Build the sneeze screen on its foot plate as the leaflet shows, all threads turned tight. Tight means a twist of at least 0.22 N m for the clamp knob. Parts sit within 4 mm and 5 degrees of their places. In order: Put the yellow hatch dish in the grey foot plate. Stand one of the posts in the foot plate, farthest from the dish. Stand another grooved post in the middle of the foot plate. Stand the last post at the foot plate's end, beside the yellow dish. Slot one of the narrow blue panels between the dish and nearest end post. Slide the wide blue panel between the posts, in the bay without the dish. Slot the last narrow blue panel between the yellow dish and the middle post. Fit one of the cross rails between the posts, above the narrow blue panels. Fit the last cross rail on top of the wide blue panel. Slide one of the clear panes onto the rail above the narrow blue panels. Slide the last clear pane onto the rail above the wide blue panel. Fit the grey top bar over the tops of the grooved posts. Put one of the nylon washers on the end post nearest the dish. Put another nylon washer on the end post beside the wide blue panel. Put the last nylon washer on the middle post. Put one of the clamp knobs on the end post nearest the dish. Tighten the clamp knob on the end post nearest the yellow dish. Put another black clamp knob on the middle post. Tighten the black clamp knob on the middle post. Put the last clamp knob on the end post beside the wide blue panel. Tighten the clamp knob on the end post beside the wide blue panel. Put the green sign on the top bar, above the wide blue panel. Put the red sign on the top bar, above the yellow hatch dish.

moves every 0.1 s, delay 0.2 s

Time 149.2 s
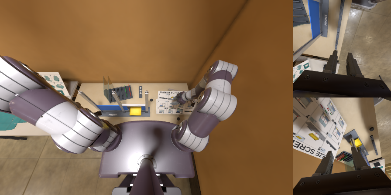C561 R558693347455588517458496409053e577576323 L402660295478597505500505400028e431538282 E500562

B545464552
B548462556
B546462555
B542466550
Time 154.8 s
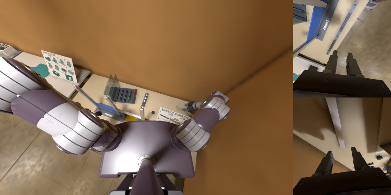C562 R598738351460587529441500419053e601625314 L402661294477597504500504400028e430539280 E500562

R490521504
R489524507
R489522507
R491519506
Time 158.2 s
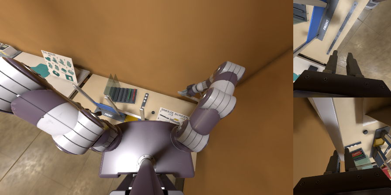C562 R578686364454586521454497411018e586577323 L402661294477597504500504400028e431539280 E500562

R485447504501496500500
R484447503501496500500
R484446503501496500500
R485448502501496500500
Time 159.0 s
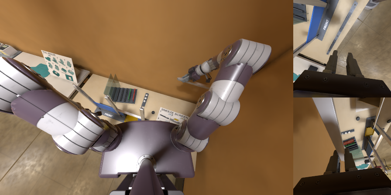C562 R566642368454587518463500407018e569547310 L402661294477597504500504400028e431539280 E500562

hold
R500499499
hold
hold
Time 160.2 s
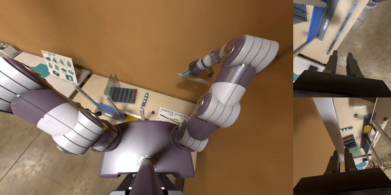C562 R563633368453587517465500406018e566543307 L402661294477597504500504400028e431539280 E500562

B499516500
B499522499
B499528499
B499533500
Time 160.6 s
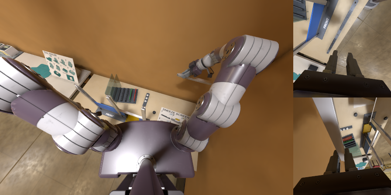C562 R563633368453586517465500406018e566543307 L401661294477597504500504400028e430538280 E500562

B498539500
B498545499
B498549499
B498553499
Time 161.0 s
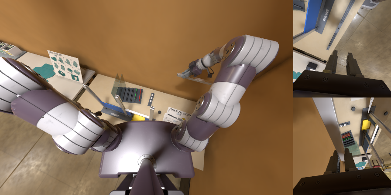C562 R563633368453587517465500406018e568543307 L401661294477597504500504400028e432539280 E500562

B497557499
B497562499
B497565499
B497567499
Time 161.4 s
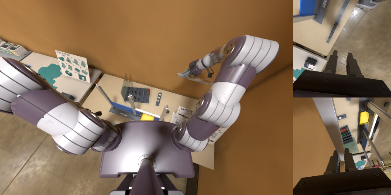C562 R563633368453587517465500406018e569543307 L401661294477597504500504400028e433539280 E500562

B497569499
B497570499
B497572498
B497572498
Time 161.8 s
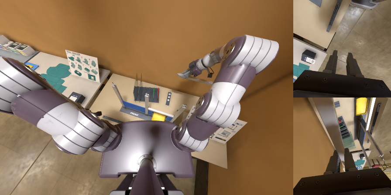C562 R563633368453587517465500406018e570543307 L402661294477597504500504400028e435539280 E500562

B497571499
B497570499
B497569499
B497568499
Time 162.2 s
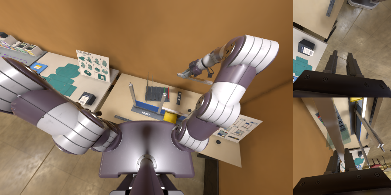C562 R563633368453587517465500406018e566543307 L402661294477597504500504400028e431539280 E500562

B498564499
B498561499
B497558499
B497554499
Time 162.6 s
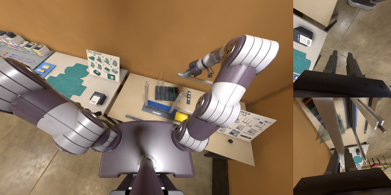C562 R564633368453587517465500406018e570543307 L402661294478597504500504400028e435539280 E500562

B498549499
B498545499
B499539499
B499534500
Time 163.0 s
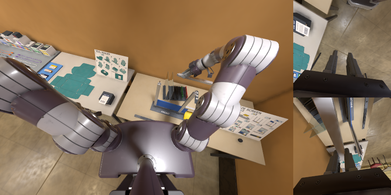C562 R563633368453587517465500406018e569543307 L402661294478597504500504400028e434539280 E500562

B499528500
B499522500
B499516499
B499509500
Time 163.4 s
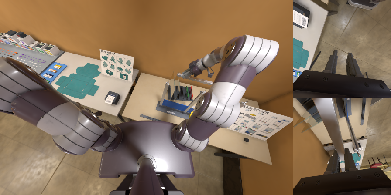C562 R564633368453587517465500406018e569543307 L402661294478597504500504400028e433538280 E500562

hold
hold
hold
hold
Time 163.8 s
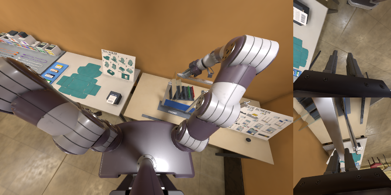C562 R564633368453587517465500406018e567543307 L402661294478597504500504400028e432538280 E500562

hold
hold
hold
hold
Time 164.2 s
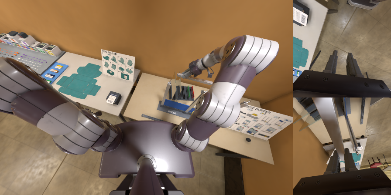C562 R563633368453587517465500406018e566543307 L401661294477597504500504400028e430539280 E500562

hold
R493497496500499500500
R485494493
R481493492500498500500
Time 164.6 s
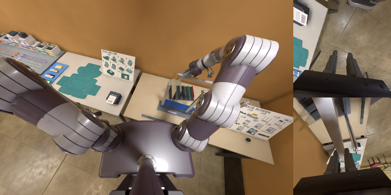C562 R563633368453587517465500406018e566543307 L402661294478597504500504400028e431539280 E500562

R482494493500498500500
R490496495
hold
R501499499
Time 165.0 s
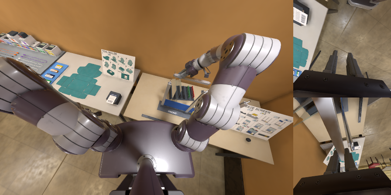C562 R556631366453587516467500405018e563541305 L402661294477597504500504400028e431539280 E500562

hold
hold
hold
R499505497
R498512494
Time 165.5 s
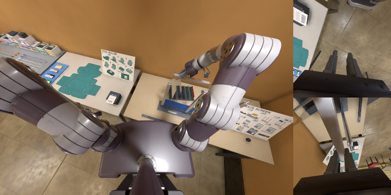C562 R555631365452586516468500405018e562540304 L402661294477597504500504400028e430539280 E500562

R497516490
R496516487
R496513485
R496509485500499500500
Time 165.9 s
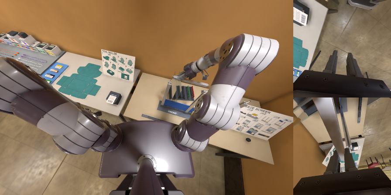C562 R555636363452586516468500405018e563541305 L402661294478597504500504400028e431539280 E500562

R497506490
R499505494
hold
R500500499
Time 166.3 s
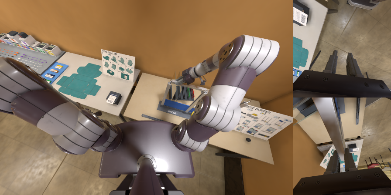C562 R553640358452586516468500405018e562541304 L402661294478597504500504400028e431539280 E500562

hold
hold
R500501499
R501504499
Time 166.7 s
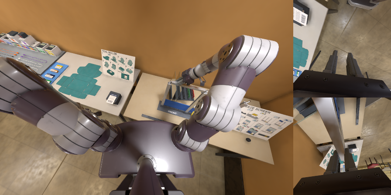C562 R553641358452586516468500405018e562542304 L402661294477597504500504400028e431539280 E500562

R501506499500501499500
R501507499
R500507499
R500505499
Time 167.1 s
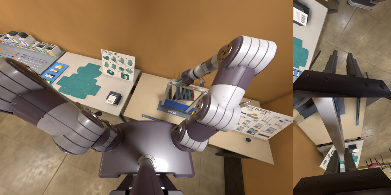C562 R553644358453587516468500405018e563542305 L402661294478597504500504400028e431539280 E500562

R500502499
hold
hold
R500511498
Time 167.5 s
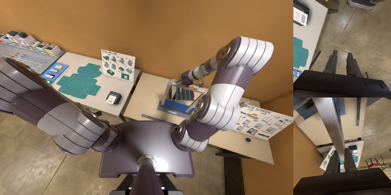C562 R553646358453587516468500405018e563544306 L402661294478597504500504400028e431539280 E500562

R501524499
R501534500
R501541499
R500546498501501500500
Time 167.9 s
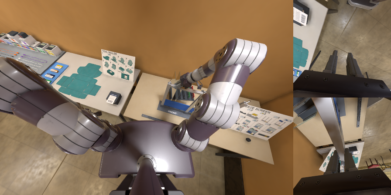C562 R553653358453587516468500405018e565547310 L402661294478597504500504400028e431539280 E500562

R500546499501501500500
R501546499
R501546498
R501546498
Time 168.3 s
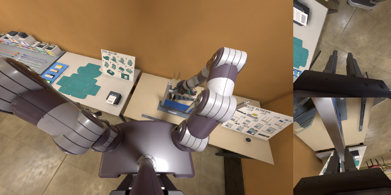C562 R553671358452586516468500405018e569560319 L402661294478597504500504400028e431539280 E500562

R500545499
R500541499
R500535499501500500500
R501526499
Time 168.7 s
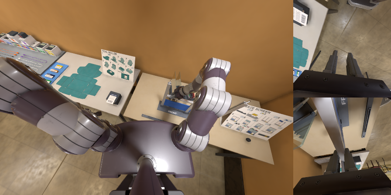C562 R553694358452586516468500405018e572577327 L402661294478597504500504400028e431538280 E500562

R501519499
R500512499
R500508499
hold
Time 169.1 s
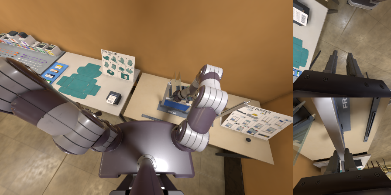C562 R553705358451586517468500405018e574589330 L402661294478597504500504400028e431539280 E500562

hold
hold
R500501499500501500529
hold
hold
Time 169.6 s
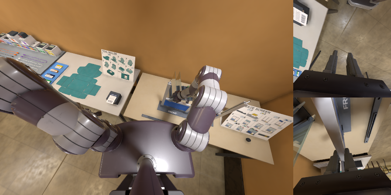C562 R553707358452586517468501405018e574591330 L402661294478597504500504400028e431539280 E500562

hold
R500497499
R500490499
R500481499
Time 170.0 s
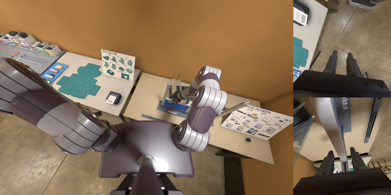C562 R553707358452586517467501406047e574591330 L402661294477597504500504400028e431539280 E500562

R500475500
R501473501500502499488
R504478504501506498500
R507484508502510496500
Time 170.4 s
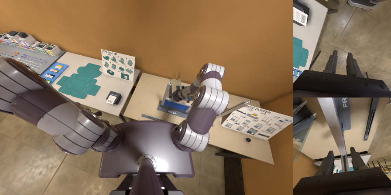C562 R553700358452586518467501406047e573584329 L402661294477597504500504400028e431539280 E500562

R508491512503513494500
R509496514504515493500
R510497514504516493500
R510496514503516493500
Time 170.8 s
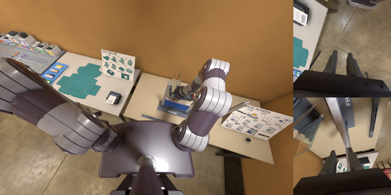C562 R556693362461588526454506411035e571577326 L402661294477597504500504400028e431539280 E500562

R510495514504516493500
R510496514504516493500
R511496514503517492500
R511495514503517492500
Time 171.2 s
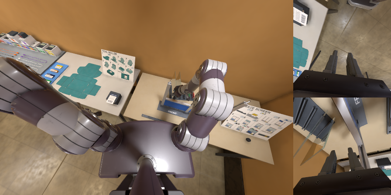C562 R560692368478589539435516426035e566575322 L402661294477597504500504400028e431539280 E500562

R511494515503516493500
R513494516503517494500
R514493518502518496500
R513493519501518498500
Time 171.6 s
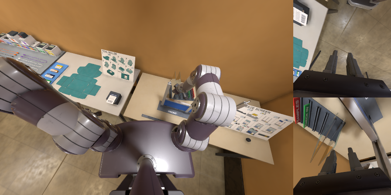C562 R565690375498589546421527445035e559578317 L402661294477597504500504400028e431539280 E500562

R512493519500518499500
R510492518500517501500
R507491517501517504500
R504491516501517506500
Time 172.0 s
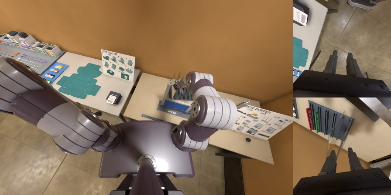C562 R571688383514588545410531468035e555584313 L402661294478597504500504400028e431539280 E500562

R502491515500515508500e503492518
R500491515500514510500e506489521 Le501500500
R500493514500512512500
R501495512501509513500
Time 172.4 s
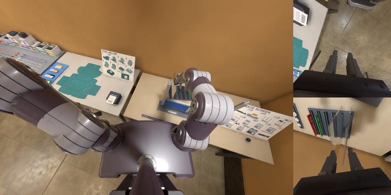C562 R573684391517589541403522492035e555583319 L402661294478597504500504400028e431539280 E500562

R502496509503507511500
R501497505503505508500
R500498502502502505500
hold
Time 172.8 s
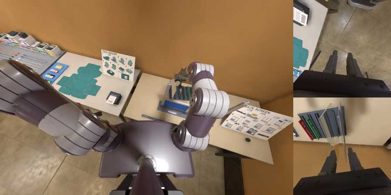C562 R573683396507591541400505507035e559581324 L402662294478597504500504400028e431539279 E500562

R500499499
hold
R500500499
R499507500
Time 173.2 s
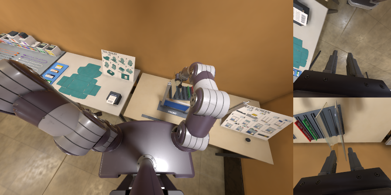C562 R573683397504591542400500509035e560582324 L402662294478597504500504400028e431539280 E500562

R498515501
R498522503
R499527504
R500526505
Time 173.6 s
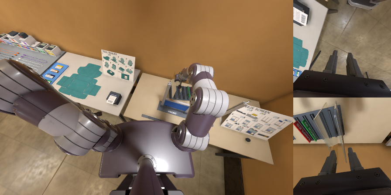C562 R573686398504591542400500509035e560585326 L402662294478597504500504400028e431539280 E500562

R500522504
R500514502
R500508500
R500503499
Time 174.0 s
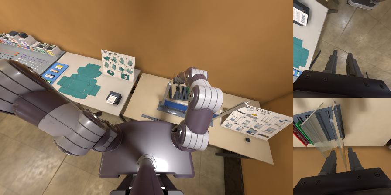C562 R572697400504591542400500509035e560595329 L402662294478597504500504400028e431539280 E500562

R500500499
hold
R500499500501500500466
R500500500
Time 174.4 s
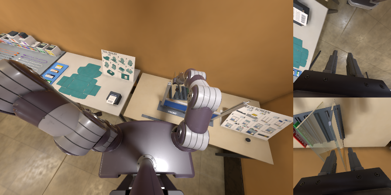C562 R572700400504591542400500509035e560597330 L402662294478597504500504400028e431539280 E500562

hold
hold
hold
hold
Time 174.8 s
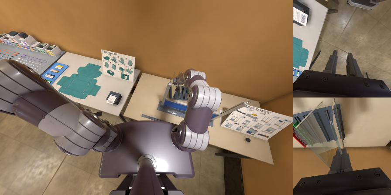C562 R572700401504590543400500509005e560597329 L402662294478597504500504400028e431539280 E500562

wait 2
R500490499
R500480499
R500469500
R500462499501500501500
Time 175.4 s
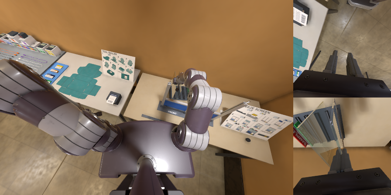C562 R572698400504591542400500509005e560596329 L402662294477597504500504400028e431539279 E500562

R501457498503502502500
R503455498506504503500
R503453496509506505500
R504450495512509507500
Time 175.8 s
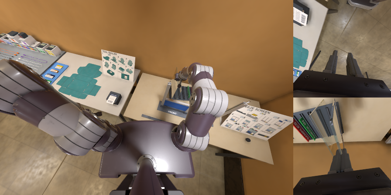C562 R573682400503590544401498511005e560584325 L402662294477597504500504400028e431539279 E500562

R505450493513511506500
R506451492513511505500
R509455490511513504500
R513457489510515503500
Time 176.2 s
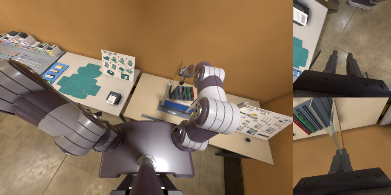C562 R574661397502581559404486523005e559573312 L402662294477597504500504400028e431539280 E500562

R519461485508517501500
R524465481506518501500
R527469477504518500500
R530471474503518499500
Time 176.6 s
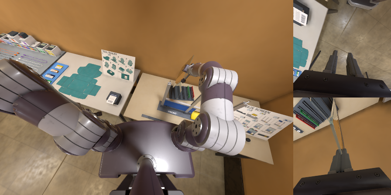C562 R580646393513573567411479540005e557563300 L402662294478597504500504400028e431539280 E500562

R531473471502518499500
R530475469501518499500
R529475467501519499500
R527474468501519498500
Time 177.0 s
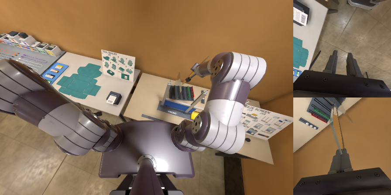C562 R594634379533571562427478564005e557547296 L402662294477597504500504400028e431539280 E500562

R525472470500519497500
R523472473500519498500
R523472474500518498500
R525470475499518498500
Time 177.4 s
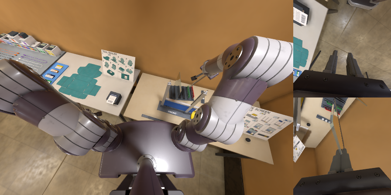C562 R605623366551571549448480583005e557535292 L402662294477597504500504400028e431539280 E500562

R526468475498519499500
R525468474498518500500
R524465474497518502500
R523463473497518503500
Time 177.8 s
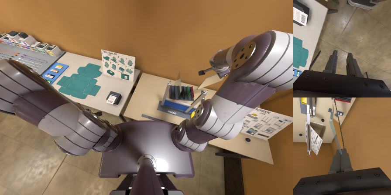C562 R614613356561572533469483594005e556530287 L402662294477597504500504400028e431539280 E500562

R520461472497517504500
R517461471496516505500
R513462471496516506500
R509465471497515506500
